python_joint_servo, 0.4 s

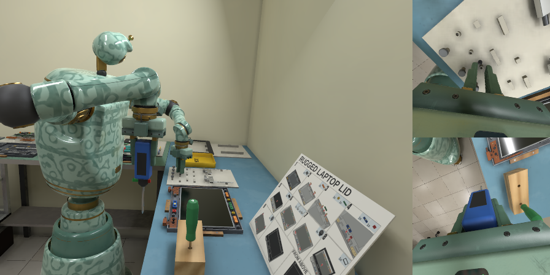R joints 135 81 -110 127 -120 123 -88, 363 -363 247, 0 0 -100, 100 1 0, 42. L joints 83 51 -98 122 -138 94 98, 393 206 25, 0 0 -100, 79 -61 0, 16. Torso joints 287. Base. Camera 565 -1100 488, -4 98 -21, 100 6 7
right.servo_j([2.362, 1.419, -1.915, 2.217, -2.087, 2.155, -1.529])
right.gripper.move(0.042)
left.servo_j([1.449, 0.893, -1.704, 2.133, -2.416, 1.645, 1.709])
left.gripper.move(0.016)
torso.move(0.287)
base.move(0.000, 0.000, 0.000)

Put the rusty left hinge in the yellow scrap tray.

right.servo_j([2.364, 1.420, -1.914, 2.218, -2.087, 2.158, -1.531])
right.gripper.move(0.032)
left.servo_j([1.487, 0.894, -1.676, 2.163, -2.391, 1.702, 1.742])
